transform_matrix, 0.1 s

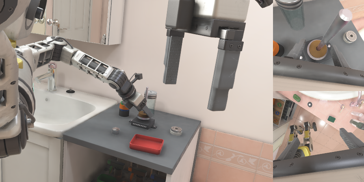R 310 -347 364, 0 0 -100, 0 -100 0, 110. L 565 331 59, 69 15 -70, 21 -98 1, 69. Base. Camera 96 -659 453, 38 89 -27, 93 -36 11
right matrix: 1.000 -0.001 0.000 0.310 -0.001 -1.000 0.000 -0.347 0.000 0.000 -1.000 0.364; gripper: 0.110
left matrix: 0.688 0.211 0.695 0.565 0.152 -0.977 0.146 0.331 0.710 0.005 -0.704 0.059; gripper: 0.069
base: 0.000 0.000 0.000

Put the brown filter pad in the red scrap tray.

left matrix: 0.687 0.213 0.695 0.565 0.154 -0.977 0.147 0.331 0.711 0.006 -0.704 0.060; gripper: 0.039
